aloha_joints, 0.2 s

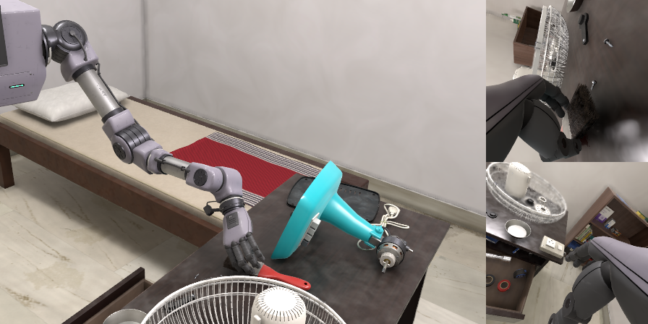R joints 27 15 126 -163 115 -170, 480 -196 236, 0 0 -100, 100 0 0, 96, tips 15 -12 123, 26 105 124, 5 106 125, -16 106 122, -40 102 103. L joints 37 12 60 36 -49 -79, 721 357 34, 51 29 -81, -59 80 -8, 44, tips 14 -18 124, 23 -77 126, 5 -77 126, -13 -69 122, -33 -70 109. Torso joints 388. Base. Camera 1500 -409 854, -66 61 -44, 66 75 6
[0.637, 0.217, 1.054, 0.625, -0.862, -1.381, 0.46, 0.014, -0.018, 0.124, 0.023, -0.077, 0.126, 0.005, -0.077, 0.126, -0.013, -0.069, 0.122, -0.033, -0.070, 0.109, 0.476, 0.269, 2.207, -2.846, 2.011, -2.966, 1.00, 0.015, -0.012, 0.123, 0.026, 0.105, 0.124, 0.005, 0.106, 0.125, -0.016, 0.106, 0.122, -0.040, 0.102, 0.103, 0.388, 0.000, 0.000, 0.000]

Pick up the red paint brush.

[0.620, 0.214, 1.088, 0.612, -0.864, -1.354, 0.30, 0.018, -0.048, 0.116, 0.021, -0.057, 0.121, 0.005, -0.064, 0.122, -0.013, -0.069, 0.122, -0.033, -0.070, 0.109, 0.475, 0.267, 2.207, -2.848, 2.010, -2.966, 1.00, 0.015, -0.012, 0.123, 0.026, 0.105, 0.124, 0.005, 0.106, 0.125, -0.016, 0.106, 0.122, -0.040, 0.102, 0.103, 0.388, 0.000, 0.000, 0.000]
